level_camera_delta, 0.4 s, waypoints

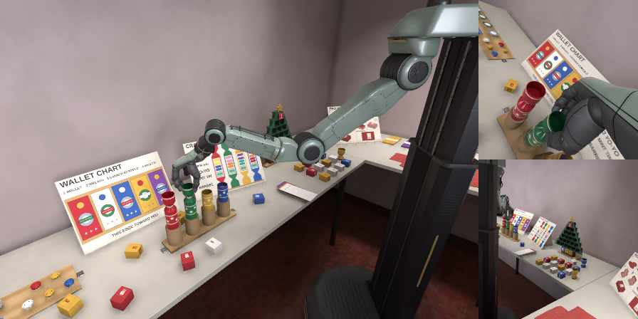R -210 499 836, -1 100 -1, -93 0 37, 37, tips 20 26 149, 31 82 150, 8 83 149, -14 52 68. Base. Camera 727, -1 42 91, 100 2 0

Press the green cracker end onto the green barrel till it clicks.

R500516500500500500485t503528493i498485496m499488496r500499500 B500500500
